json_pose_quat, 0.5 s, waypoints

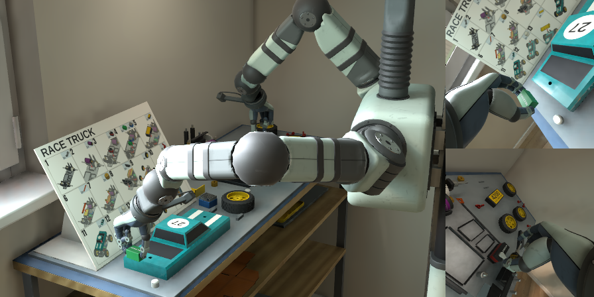R 437 -345 149, -2 -1 -100, -20 -98 1, 31, tips 13 9 104, 12 69 105, 5 36 62, -9 34 55. L 544 292 86, 0 0 -100, -94 35 0, 31, tips 13 -17 104, 20 -60 105, 6 -60 105, -9 -35 47. Base. Camera -19 1421 772, 29 -89 -35, -95 -30 -1
{"right": {"position": [0.437, -0.345, 0.149], "rotation": [0.004, 0.995, -0.102, -0.008], "gripper": 0.031, "thumb": [0.013, 0.009, 0.104], "index": [0.012, 0.069, 0.105], "middle": [0.005, 0.036, 0.062], "ring": [-0.009, 0.034, 0.055]}, "left": {"position": [0.544, 0.292, 0.086], "rotation": [0.002, -0.570, 0.822, 0.000], "gripper": 0.031, "thumb": [0.013, -0.017, 0.104], "index": [0.020, -0.060, 0.105], "middle": [0.006, -0.060, 0.105], "ring": [-0.009, -0.035, 0.047]}, "base": [0.000, 0.000, 0.000]}

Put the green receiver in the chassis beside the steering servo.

{"right": {"rotation": [0.002, 0.994, -0.107, -0.003], "index": [0.013, 0.069, 0.105]}, "left": {"position": [0.544, 0.291, 0.143], "gripper": 0.016, "thumb": [0.015, -0.038, 0.099], "index": [0.019, -0.049, 0.102], "middle": [0.005, -0.049, 0.101]}}
